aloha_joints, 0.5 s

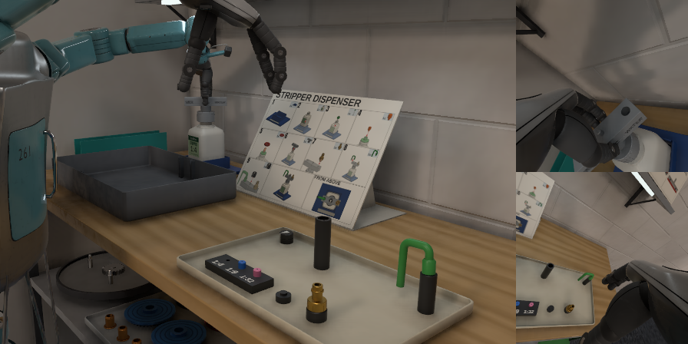R joints 122 61 -75 112 83 -94 50, 501 -281 334, 0 0 -100, 100 0 0, 96, tips 15 -12 123, 21 106 124, 4 106 125. L joints 142 76 -124 85 61 -98 89, 470 626 221, 0 0 -100, -5 -100 0, 28, tips 16 -25 124, 24 -69 125, 6 -68 125. Torso joints 230. Base. Camera 469 -975 381, 10 97 -23, 100 -10 1
[2.484, 1.327, -2.162, 1.488, 1.073, -1.711, 1.550, 0.29, 0.016, -0.025, 0.124, 0.024, -0.069, 0.125, 0.006, -0.068, 0.125, 2.133, 1.063, -1.304, 1.958, 1.454, -1.640, 0.873, 1.00, 0.015, -0.012, 0.123, 0.021, 0.106, 0.124, 0.004, 0.106, 0.125, 0.230, 0.000, 0.000, 0.000]

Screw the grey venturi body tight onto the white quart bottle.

[2.499, 1.572, -2.007, 1.599, 1.120, -1.402, 0.777, 0.14, 0.017, -0.056, 0.113, 0.022, -0.054, 0.121, 0.006, -0.053, 0.119, 2.136, 1.062, -1.303, 1.957, 1.455, -1.643, 0.873, 1.00, 0.015, -0.012, 0.123, 0.021, 0.106, 0.124, 0.004, 0.106, 0.125, 0.229, 0.000, 0.000, 0.000]
